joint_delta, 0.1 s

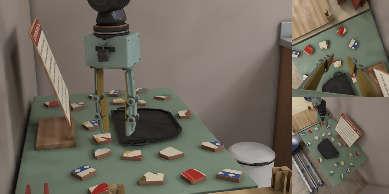R joints -22 40 102 -1 39 85, 741 286 129, -1 -2 -100, 88 47 -2, 61. Torso joints 110. Base. Camera -115 917 539, 72 -62 -30, -65 -76 -1

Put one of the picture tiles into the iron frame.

R471536466512488651500 B500500500
